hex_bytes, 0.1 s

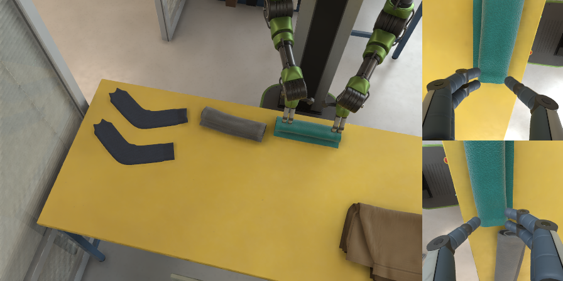R 273 1443 890, -3 99 -14, -22 -14 -96, 38, tips 0 -28 145, 12 27 147, -12 27 146. L 466 1443 843, -3 99 -14, 22 15 96, 38, tips 0 28 145, 12 -27 146, -12 -27 146. Base. Camera 2328, -3 88 47, 100 3 0

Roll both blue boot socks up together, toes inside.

7EA81A8007D87F57E8AE08008008008008008008008008007F97DE8028167DF7AEADF800800800800800800800800800800800800
